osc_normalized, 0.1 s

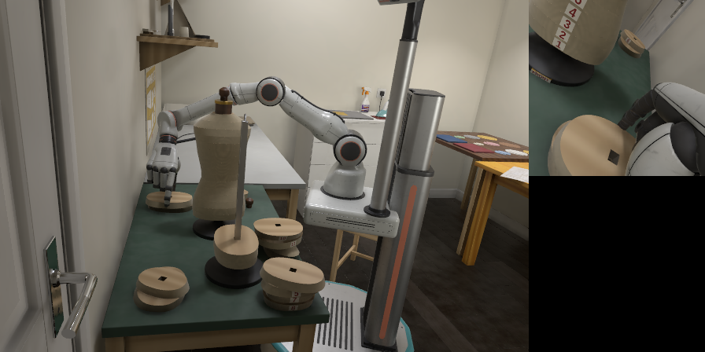R 689 188 46, -2 6 -100, -28 96 6, 71, tips 21 4 177, 21 132 178, 9 62 98, -14 57 88, -30 57 79. Base. Camera 102 1449 608, 17 -93 -32, -97 -21 8

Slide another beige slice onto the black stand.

[0.000, 0.000, 0.058, 0.001, 0.001, -0.016, 0.18, 0.000, 0.000, 0.000, 0.000, 0.000, 0.000, -0.002, 0.000, -0.010, 0.001, 0.006, -0.014, -0.005, 0.004, -0.008, 0.000, 0.000, 0.000]
